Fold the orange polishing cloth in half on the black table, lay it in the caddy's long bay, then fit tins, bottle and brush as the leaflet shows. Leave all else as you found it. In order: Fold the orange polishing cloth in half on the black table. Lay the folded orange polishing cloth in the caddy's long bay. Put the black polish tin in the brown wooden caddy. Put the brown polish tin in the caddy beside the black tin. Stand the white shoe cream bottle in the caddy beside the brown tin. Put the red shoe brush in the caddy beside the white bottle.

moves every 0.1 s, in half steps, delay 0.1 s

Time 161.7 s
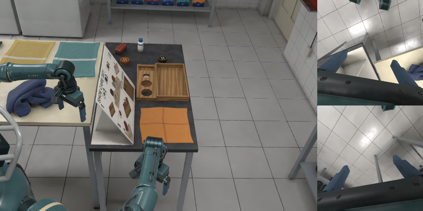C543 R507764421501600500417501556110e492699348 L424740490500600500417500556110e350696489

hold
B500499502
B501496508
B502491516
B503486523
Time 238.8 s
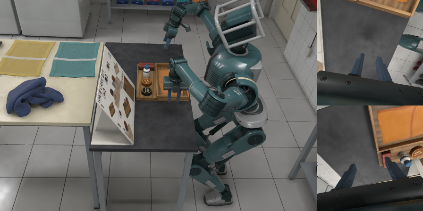C543 R525757655470596499502500400072e581729715 L533764541500600500600500504030e561704472

hold
R500500500500500500500
hold
hold
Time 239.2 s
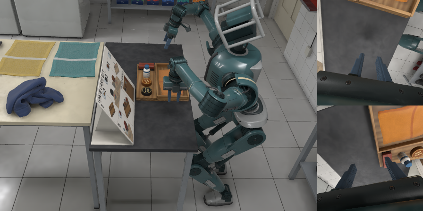C543 R525757655471596500502500400072e581729715 L532764541500600500600500504030e561704472

hold
hold
hold
hold
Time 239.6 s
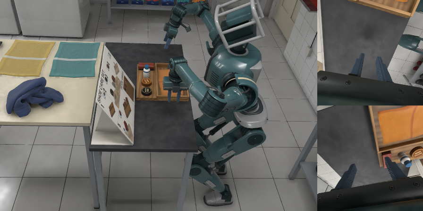C543 R525757655471596500502500400072e581729715 L532764541500600500600500504030e561704472

hold
hold
hold
hold
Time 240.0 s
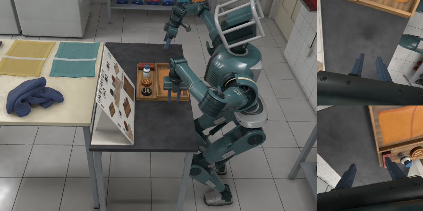C543 R525757655471596500502500400072e581729715 L532764541500600500600500504030e561704472

done
